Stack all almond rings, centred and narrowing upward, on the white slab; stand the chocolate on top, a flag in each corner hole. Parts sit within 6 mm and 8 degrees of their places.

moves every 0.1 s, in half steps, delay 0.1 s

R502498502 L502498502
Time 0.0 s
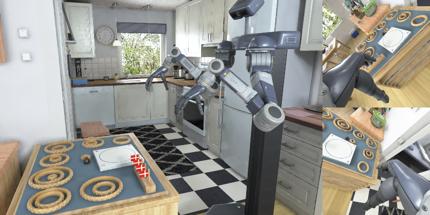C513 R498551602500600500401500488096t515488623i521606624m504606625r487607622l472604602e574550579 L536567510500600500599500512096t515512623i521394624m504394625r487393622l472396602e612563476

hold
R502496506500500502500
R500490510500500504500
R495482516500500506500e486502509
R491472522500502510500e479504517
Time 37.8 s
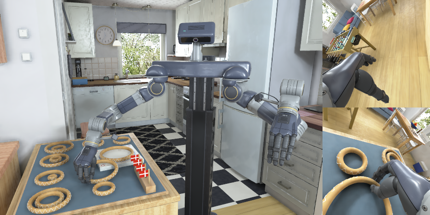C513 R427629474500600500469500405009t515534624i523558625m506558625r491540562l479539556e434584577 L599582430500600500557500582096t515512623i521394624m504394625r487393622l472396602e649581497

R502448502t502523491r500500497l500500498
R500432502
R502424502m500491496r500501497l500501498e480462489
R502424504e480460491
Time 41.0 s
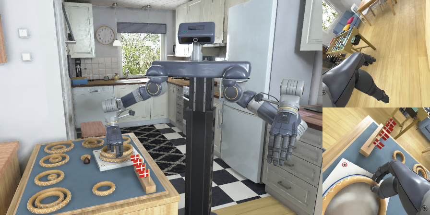C513 R451617515494597523533523408008t515534624i523557625m506557625r490543556l478541551e436578601 L599582430500600500557500582096t515512623i521394624m504394625r487393622l472396602e649581497

hold
R500504500
R500508500
R500510502
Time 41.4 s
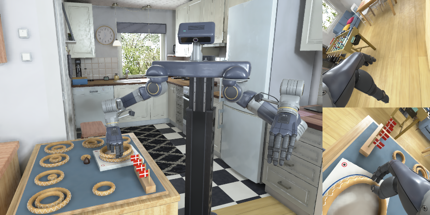C513 R451618515494597522533523408007t514535624i524556625m506558625r490543556l478541551e436578601 L599582430500600500557500582096t515512623i521394624m504394625r487393622l472396602e649581497

R500508502t501517494i498493498m500493497
R500504502t500506498i499498499m500498499
Rt500499500i500501500m500501500
Rt500498500i501502500m500502500
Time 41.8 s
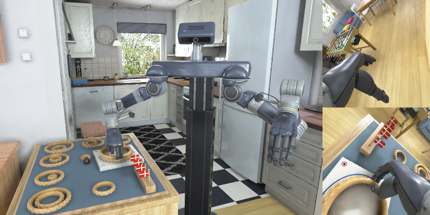C513 R451620515494597522533523408009t514534624i524557625m506559625r490543556l478541551e437579601 L599582430500600500557500582096t515512623i521394624m504394625r487393622l472396602e649581497

Rt500497500i501503500m500503500
Rt500496500i500504500m500504500
Rt501496500i500506500m500506500r500500503l500500503
Rm500504500r500499503l500499503
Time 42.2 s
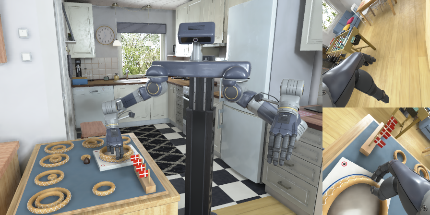C513 R451620515494597522533523408017t514530624i524561625m506562625r490543556l478541551e437579601 L599582430500600500557500582096t515512623i521394624m504394625r487393622l472396602e649581497

Ri500503500r500498507l501498506
Rr500499503l500499504
Rt500500501r500500502l500500503
Rr500500502l500500502
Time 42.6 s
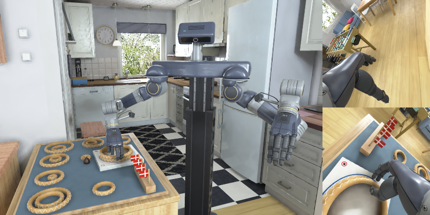C513 R451620515494597522533523408022t515528624i524565625m506566625r490541562l479540556e437579601 L599582430500600500557500582096t515512623i521394624m504394625r487393622l472396602e649581497

hold
Rl500500502
Rr500500502
Rl501500501
R500500504492500498500
R498498506482500495500r500499501
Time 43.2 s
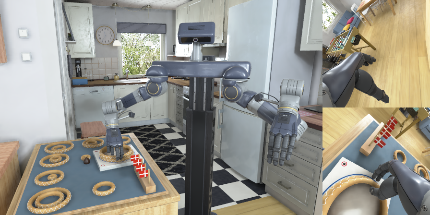C513 R451620515494597522533523408022t515528625i524565625m506566625r490541565l478540559e437579601 L599582430500600500557500582096t515512623i521394624m504394625r487393622l472396602e649581497

R500498508476500493500
R500500508476500493500
R498502506480500495500
R498504504486500495500
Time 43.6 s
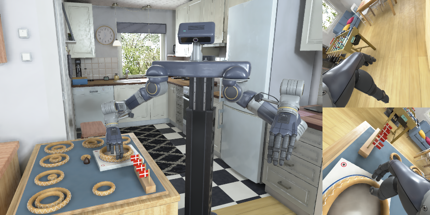C513 R451620515498600507533507406022t515528625i524565625m506566625r490540566l479540559e445585610 L599582430500600500557500582096t515512623i521394624m504394625r487393622l472396602e649581497

R500502502492500498500
hold
hold
Rt500505500i500497501m500495500
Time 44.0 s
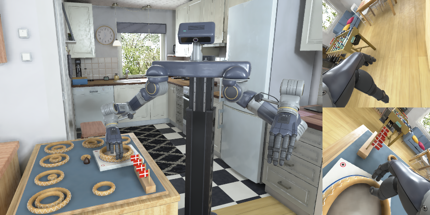C513 R451620515500600500533500406022t515528625i524565625m506566625r490540566l479540559e450587613 L599582430500600500557500582096t515512623i521394624m504394625r487393622l472396602e649581497

Rt500506500i500496501
Rt500506500i500495500m500495500
Rt500506500i499493500m500494500
Rt500501500i499493500m500499500
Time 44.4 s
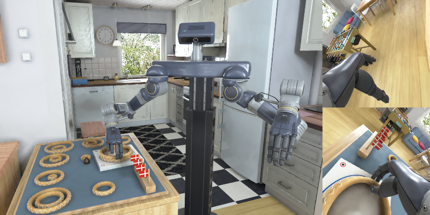C513 R451620515500600500533500406013t515533625i524561626m506561626r490540566l479540559e450587613 L599582430500600500557500582096t515512623i521394624m504394625r487393622l472396602e649581497

Rt500503499i500497499m500498499
Rt501513496i499496498m500495497r500500499l500500499
Rt503522492i498493496m499491496r500500497l500500497
R500498502t503528489i498488495m499488494
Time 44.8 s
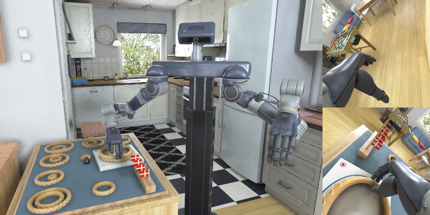C513 R451620515500600500533500406010t514534625i524559626m507560625r490540565l479540559e449587613 L599582430500600500557500582096t515512623i521394624m504394625r487393622l472396602e649581497

R500490502t503526489i498488495r500500497l500500497
R500480502t503525490r500500497
R502470502l501501498
R502462502r500500497l501501498
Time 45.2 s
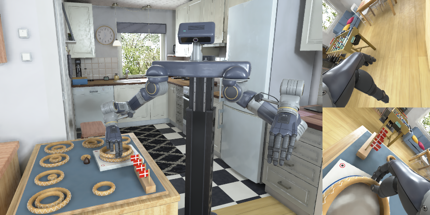C513 R451617515500600500533500406009t515535625i524558625m506559625r491540561l479540555e449586613 L599582430500600500557500582096t515512623i521394624m504394625r487393622l472396602e649581497

R500460500e478476495
R500460502m499489496r499501497l500500498
R500462502
R502464502i498489496l500500498
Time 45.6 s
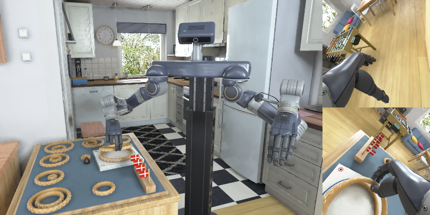C513 R451609515500600500533500406008t515535625i524558625m506558625r490540558l479541553e445582612 L599582430500600500557500582096t515512623i521394624m504394625r487393622l472396602e649581497

R508472504
R510484504t503526489r500501499l500501499
hold
R504498502
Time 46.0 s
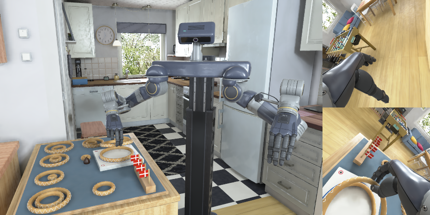C513 R452604516500600500533500406008t515535625i524558625m506558625r490541557l478541551e443580611 L599582430500600500557500582096t515512623i521394624m504394625r487393622l472396602e649581497

Rr500502499
hold
R500500502502500500500
R500508502504500500500
R500516500508500502500
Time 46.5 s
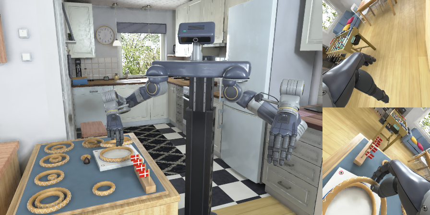C513 R452604516500600500533500406008t515535625i524558625m506558625r490543556l478542551e443580611 L599582430500600500557500582096t515512623i521394624m504394625r487393622l472396602e649581497

R500528498514500505500
R498536498516500507500
R498538498518500507500
R500536498518500505500e477488475
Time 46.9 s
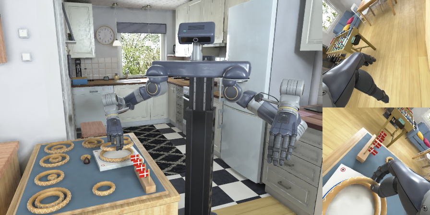C513 R452610515497600509533510406008t515535625i524558625m506558625r490543556l478542551e440579608 L599582430500600500557500582096t515512623i521394624m504394625r487393622l472396602e649581497

R500530498514500505500
R500522500510500504500
R500510502
hold
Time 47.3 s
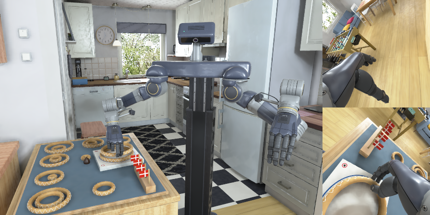C513 R452617515494598520533521408008t515535625i524558625m506558625r490543556l478542551e436577603 L599582430500600500557500582096t515512623i521394624m504394625r487393622l472396602e649581497

hold
R500504502
R500508502
R500508502
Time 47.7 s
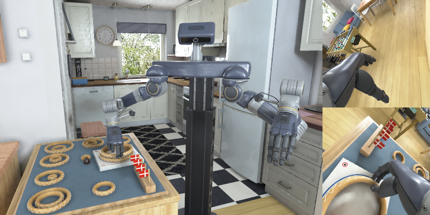C513 R452618515494598521533522408008t515535625i524558625m506558625r490543556l478542551e437577603 L599582430500600500557500582096t515512623i521394624m504394625r487393622l472396602e649581497

R500508502t501520493i498492497m500492497
Rt500507498i499497499m500497499
Rt500499500i500501500m500501500
Rt500498500i500502500m500502500
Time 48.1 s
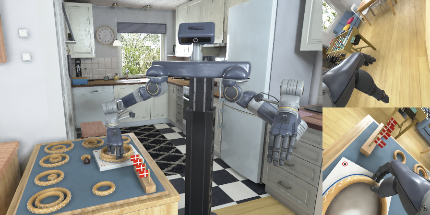C513 R451620515494598521533521408009t514534625i523558625m506559625r490543556l478542551e437578603 L599582430500600500557500582096t515512623i521394624m504394625r487393622l472396602e649581497

Rt500497500i500503500m500503500
Rt500496500i500504500m500504500
Rt500495500i500505500m500505500r500498504l500499501
Rr500499504l501498505
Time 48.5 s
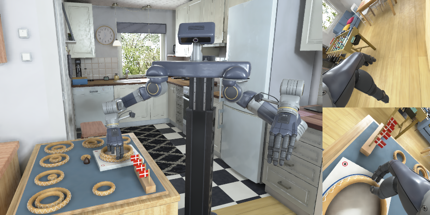C513 R452620515494598521533522408017t514530625i523562625m506563625r490543556l478542551e437578603 L599582430500600500557500582096t515512623i521394624m504394625r487393622l472396602e649581497

Rr500498507l500499504
Rt501500500l500499503
Rr500500503l500500502
Rr500500502
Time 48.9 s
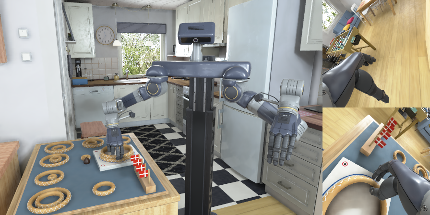C513 R452620515494598521533522408023t515528625i523565625m506566625r490541563l478540556e437578603 L599582430500600500557500582096t515512623i521394624m504394625r487393622l472396602e649581497

Rr500500502l500500502
hold
Rr500500501l500500502
R500496500r500500501
R500486502l501500501
R496474502498502500500
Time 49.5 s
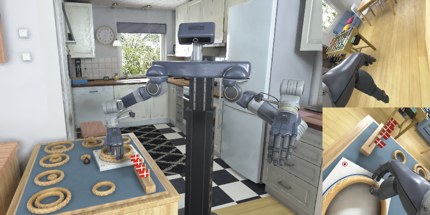C513 R451619515494598521533522408022t515528625i523565625m506566625r490541566l478540559e437578603 L599582430500600500557500582096t515512623i521394624m504394625r487393622l472396602e649581497

R472464501492508500500
R444462502488516500500l500499500
R418472503486526499500e511494526
R402484502486532499500e513500525
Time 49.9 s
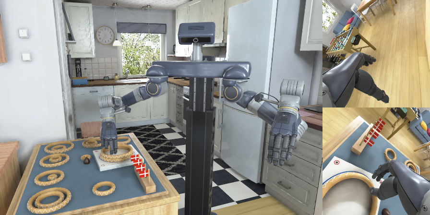C513 R445613515495599516527517405022t515528625i523565625m506566625r490541566l479539559e437577605 L599582430500600500557500582096t515512623i521394624m504394625r487393622l472396602e649581497

R394494506486534499500e515508519
R393500512486534499500e517514517
R395504516486534499500e517514515
R397506520486536499500e514512511
